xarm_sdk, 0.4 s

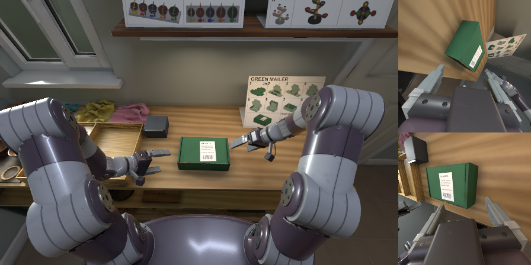R 436 -189 153, 19 56 -81, 19 -83 -53, 94. L 369 158 142, 44 -70 -56, 30 -47 83, 94. Base. Head 0 50. Camera 19 0 749, 64 0 -77, 0 -100 0
right.set_servo_cartesian([436.5, -188.8, 152.7, -147.0, -15.2, 3.0])
right.set_gripper_position(850)
left.set_servo_cartesian([369.0, 157.5, 142.0, 124.0, -0.2, 32.2])
left.set_gripper_position(850)
base.move(0.0, 0.0, 0.0)
head.move(0.0, 49.9)

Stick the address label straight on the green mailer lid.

finish()
